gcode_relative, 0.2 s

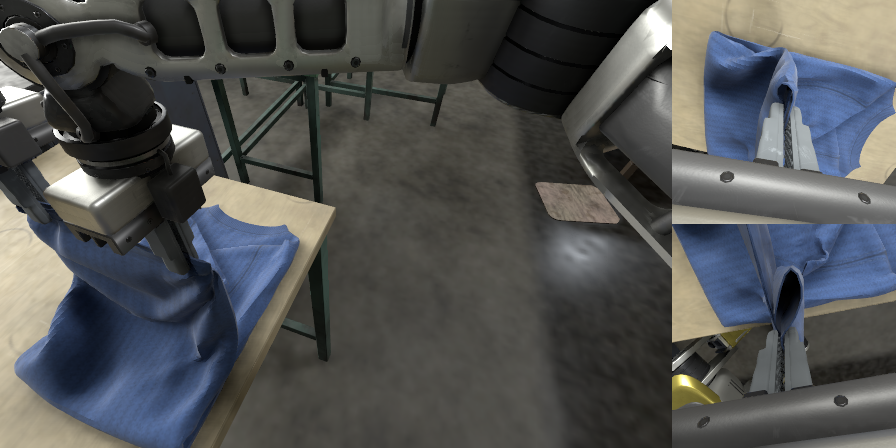R 308 159 988, -8 3 -100, 93 -35 -8, 4. L 377 343 988, -8 3 -100, 93 -35 -9, 4. Base. Head 0 49. Camera 118 0 1256, 66 0 -75, 0 -100 0

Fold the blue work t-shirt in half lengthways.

T1 G91 G1 X18.1 Y-6.5 Z-18.4 A0.9 B1.9 C0.0 S0.0
T2 G91 G1 X17.3 Y-5.8 Z-18.0 A0.4 B1.5 C0.0 S0.0
